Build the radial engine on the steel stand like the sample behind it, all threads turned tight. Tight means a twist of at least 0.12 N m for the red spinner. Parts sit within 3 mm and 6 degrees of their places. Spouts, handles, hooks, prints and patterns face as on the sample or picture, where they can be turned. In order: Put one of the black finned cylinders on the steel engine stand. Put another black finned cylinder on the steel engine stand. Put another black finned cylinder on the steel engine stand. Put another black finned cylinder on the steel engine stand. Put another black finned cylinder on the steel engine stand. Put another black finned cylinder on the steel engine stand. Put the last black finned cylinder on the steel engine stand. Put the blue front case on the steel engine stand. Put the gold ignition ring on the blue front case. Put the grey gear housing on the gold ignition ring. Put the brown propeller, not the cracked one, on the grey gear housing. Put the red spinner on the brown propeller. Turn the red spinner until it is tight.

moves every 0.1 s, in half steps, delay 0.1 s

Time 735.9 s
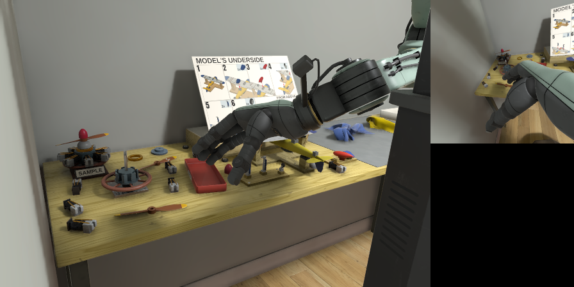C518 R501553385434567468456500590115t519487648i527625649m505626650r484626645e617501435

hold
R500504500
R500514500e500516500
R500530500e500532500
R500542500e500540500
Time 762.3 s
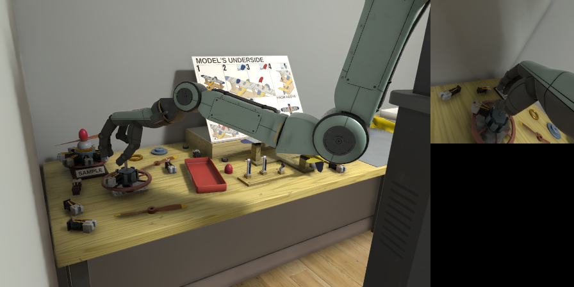C518 R435575449460591499416463541025t520535648i531579650m508579650r486549579e562545406

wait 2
R500502500
R500506500
R500508500
R500510500
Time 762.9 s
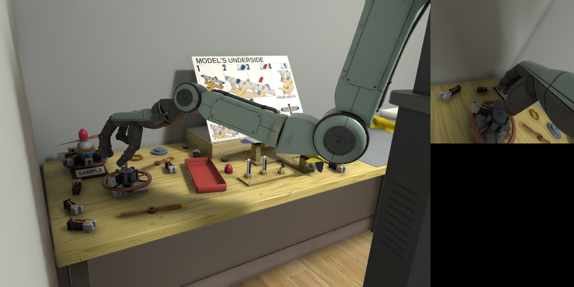C518 R435576449459591499416463541026t520533649i531579650m508579650r486549579e562545406

R501512498
R501512498
R500510500
R500508500
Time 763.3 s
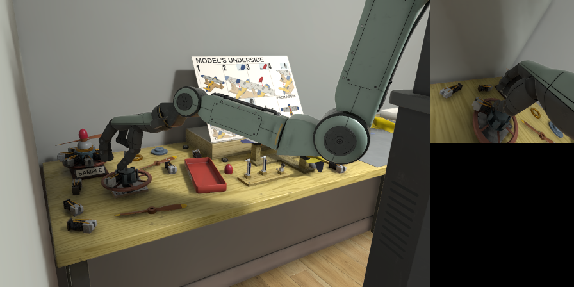C518 R435578449459591499416463541026t520533649i531579650m508579650r486549579e563545405

R500508500
R500510500
R500512500
R500514500t500498500
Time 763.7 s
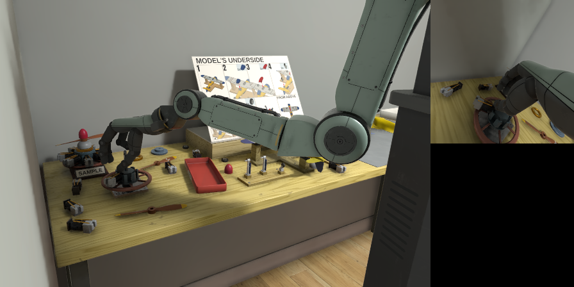C518 R435580449459591499416463541025t520535648i531579650m508579650r486549579e563545405

R500518500
R500522500t499495501
R500524500
R500524500t498492502
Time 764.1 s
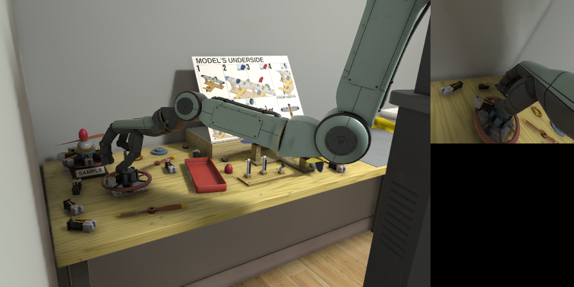C518 R435581449459591499416463541021t521539647i531579650m508579650r486549579e563545405

R498524499t498490502
Rt497487503
Rt497486503
Rt497485503
Rt496483503
R501512498t496482503
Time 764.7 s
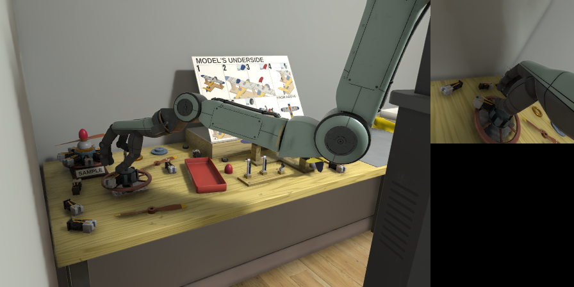C518 R435581449459591499417463541020t521540647i531579650m508579650r486549579e563545405

R501494498t496481503
R500482496t496480503
R500480491
R498484481t499493501
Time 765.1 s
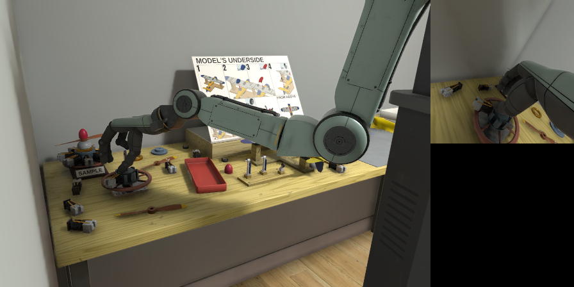C518 R434579449460591499416463541034t518526650i531579650m508579650r486549579e563545405

R495488470t502507499
R492496467t503512499
R492504471t502511498
R495508479500500500500t501506499
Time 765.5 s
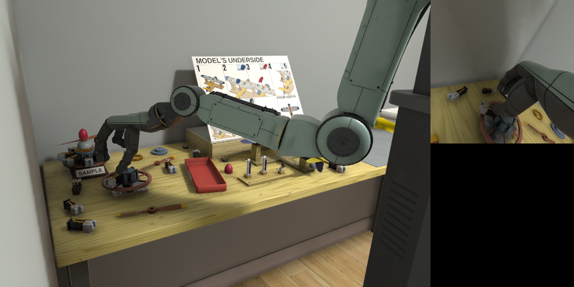C518 R434576444460591499416463541036t518524650i531579650m508579650r486549579e563546404

R498512490
R502512496t500501500
R503512499t500501500
R504512500
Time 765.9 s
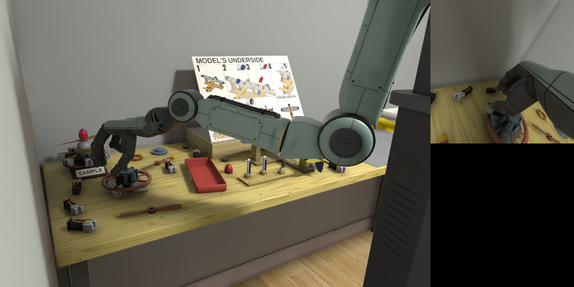C518 R433579440460591499416463541027t519532649i531579650m508579650r486549579e564546403

R505510498
R504508497
hold
R500504500
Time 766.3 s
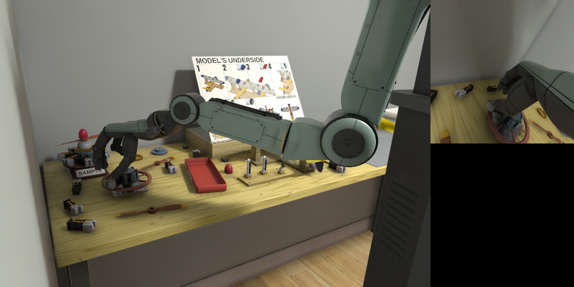C518 R434580440459591499416463541025t519535648i531579650m508579650r486549579e565546403

R499496502
R499488502t500497501r501499501
R497478501
R497476501t501500500
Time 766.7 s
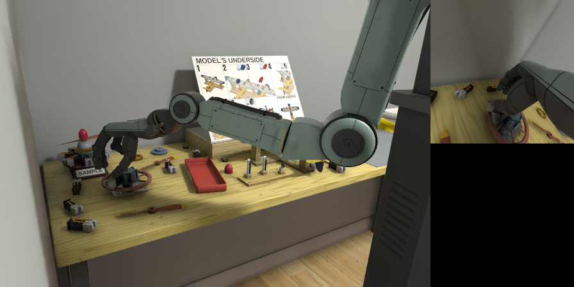C518 R434580440460592499416464541026t519534649i531579650m508579650r486549579e564546403

R500480500t500501500
R500486500r499501499
hold
hold
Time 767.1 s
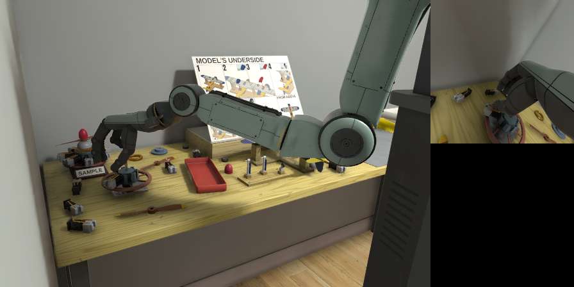C518 R433575440460591499416463541027t519533649i531579650m508579650r487548580e564546403

hold
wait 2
R495498502503498499500i500501500
R492494503505496498500
R487494503509490496500
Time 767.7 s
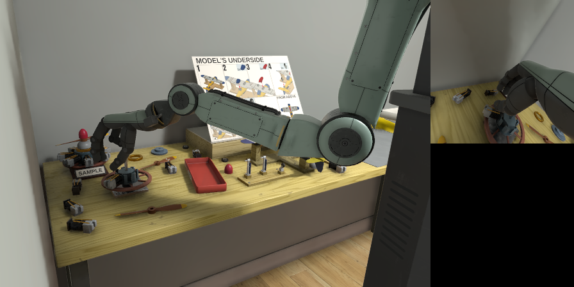C518 R433574440460592500416463539027t519533649i531579650m508579650r486549579e563546404

R482496504513484496500
R473496509517478497500
R468498511519474498500
R461502512517472497500
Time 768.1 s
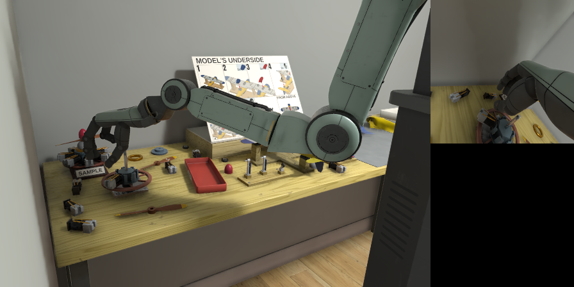C518 R428574442462592505410462523027t519533649i531580650m508579650r486549579e558545406

R456506516514470494500
R453510517513470493500
R453514517511470492500
R459518515504472487500
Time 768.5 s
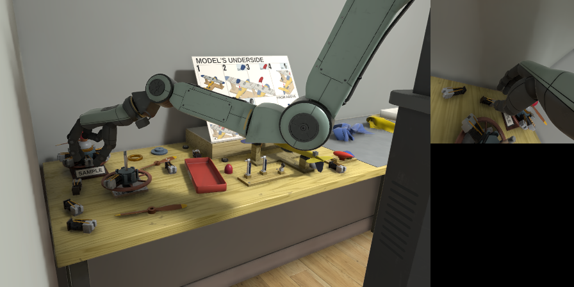C518 R418576445465594507406465498027t519533649i531580650m508579650r486549579e547541412

R464518513500474482500
R470520512497476479500
R475522510496478478500
R480522508495482479500
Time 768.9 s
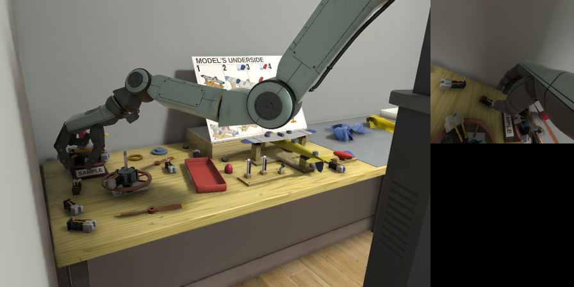C518 R411580448478598501405479479027t519533649i531580650m508579650r486549579e531533421

R486522506496486482500
R492522503498492490500
R497518501500496496500
R500510500
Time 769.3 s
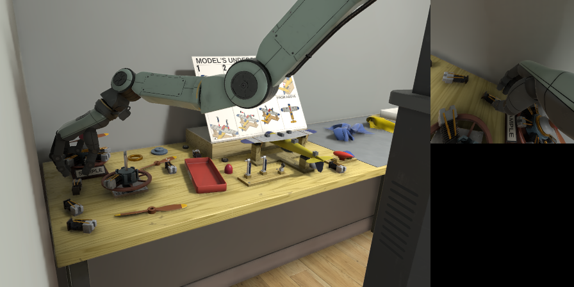C518 R409586449489599497405489470027t519533649i531580650m508579650r486549579e519524427

hold
hold
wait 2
R498510499
R498522499
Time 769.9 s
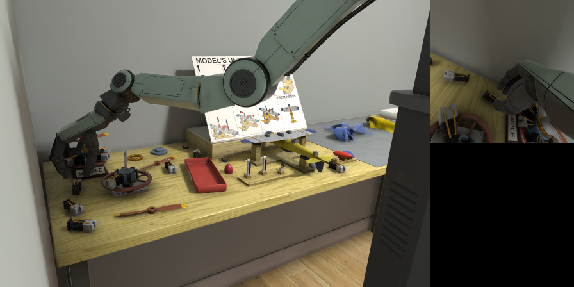C518 R409586449490599497405489470027t519533649i531580650m508579650r486549579e519523427

R498526499498500499500
R498524499
R498518499
R501516498
